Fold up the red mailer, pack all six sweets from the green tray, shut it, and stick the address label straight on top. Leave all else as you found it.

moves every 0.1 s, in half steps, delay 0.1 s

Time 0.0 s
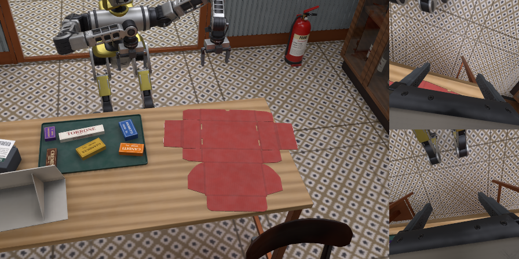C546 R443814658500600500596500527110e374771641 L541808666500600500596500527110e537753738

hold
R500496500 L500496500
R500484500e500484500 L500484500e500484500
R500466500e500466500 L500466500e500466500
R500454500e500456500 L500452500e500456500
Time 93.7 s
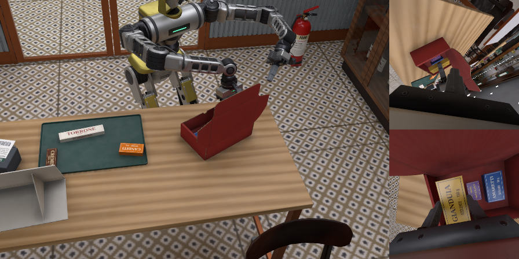C546 R557814588515597481421500439057e478750592 L598788613464555425534433434000e608773724

hold
R500538500
R500578500
R500596500
R500588500
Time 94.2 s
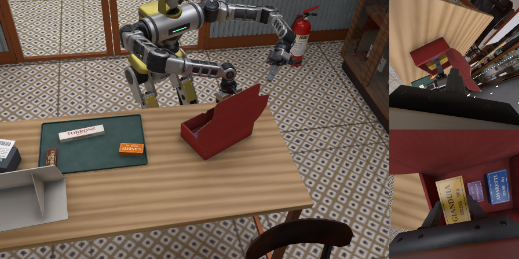C546 R557823588514597481421500439057e479754591 L598788613464555425534433434000e608773724

R498564500
R500538500500500500514
R500516500500500500511
hold
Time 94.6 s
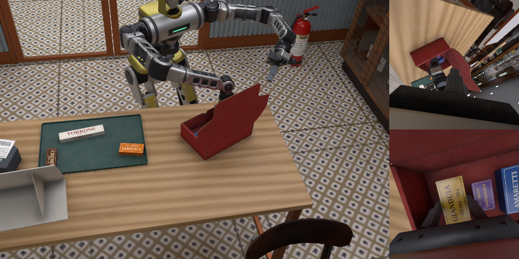C546 R557837588514597481421500439057e481761591 L598788613464555425534433434000e608773724

hold
R500498500
R500482500
R500456500
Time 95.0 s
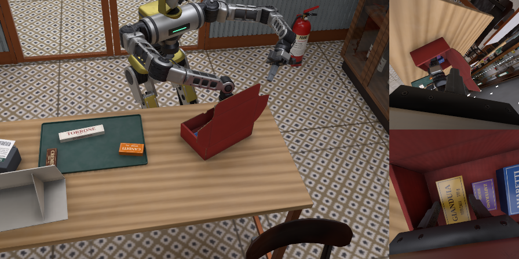C546 R557838588514597481421500439068e481762591 L598788613464555425534433434000e608773724

R498418498e488450502
R489392493
R459404469
R426440444500500500500
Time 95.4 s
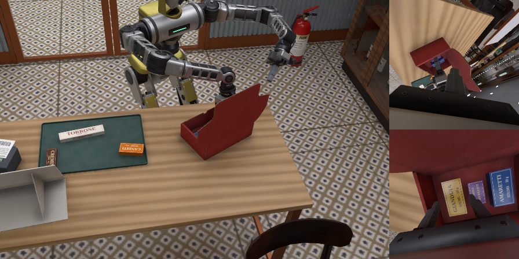C546 R556822587515597481421500439068e478753591 L598789613464555425534433434000e608774724

R405474426
R398492423
R396500422
R396500420
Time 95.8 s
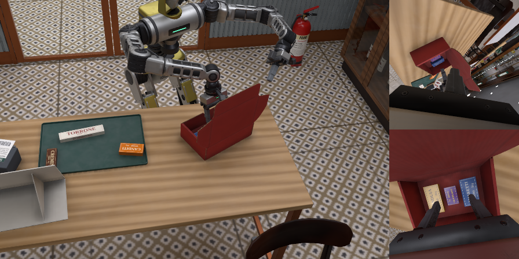C546 R540813575515597481421500439068e458749585 L598788613464555425534433434000e608774724

R394500420e404508493
R394500422e409508501
R394502424e414510506
R395502428500504502509
